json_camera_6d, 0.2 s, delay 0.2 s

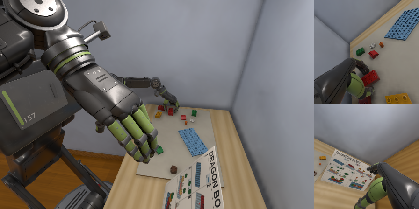R -62 61 297, 1 84 54, 91 22 -35, 96, tips 15 -12 123, 21 106 124, 4 106 125, -13 107 122, -28 104 102. L 94 40 1083, 1 85 53, -99 -5 10, 43, tips 15 -18 124, 24 -76 125, 6 -76 125, -10 -40 66, -21 -39 60. Base. Camera 648, -1 -84 -54
{"right": {"position": [-0.062, 0.061, 0.297], "rotation": [0.412, -0.493, 0.766, 0.911, 0.218, -0.350], "gripper": 0.096, "thumb": [0.015, -0.012, 0.123], "index": [0.021, 0.106, 0.124], "middle": [0.004, 0.106, 0.125], "ring": [-0.013, 0.107, 0.122], "little": [-0.028, 0.104, 0.102]}, "left": {"position": [0.094, 0.040, 1.083], "rotation": [-0.112, 0.525, -0.844, -0.994, -0.052, 0.100], "gripper": 0.043, "thumb": [0.015, -0.018, 0.124], "index": [0.024, -0.076, 0.125], "middle": [0.006, -0.076, 0.125], "ring": [-0.010, -0.040, 0.066], "little": [-0.021, -0.039, 0.060]}, "base": [0.000, 0.000, 0.000]}

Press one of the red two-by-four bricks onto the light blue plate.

{"right": {"position": [-0.062, 0.061, 0.297], "rotation": [0.412, -0.492, 0.767, 0.911, 0.218, -0.350], "gripper": 0.096, "thumb": [0.015, -0.012, 0.123], "index": [0.021, 0.106, 0.124], "middle": [0.004, 0.106, 0.125], "ring": [-0.013, 0.107, 0.122], "little": [-0.028, 0.104, 0.102]}, "left": {"position": [0.094, 0.039, 1.083], "rotation": [-0.112, 0.525, -0.844, -0.994, -0.051, 0.100], "gripper": 0.032, "thumb": [0.015, -0.024, 0.124], "index": [0.024, -0.069, 0.125], "middle": [0.006, -0.070, 0.125], "ring": [-0.010, -0.040, 0.066], "little": [-0.021, -0.040, 0.060]}, "base": [0.000, 0.000, 0.000]}
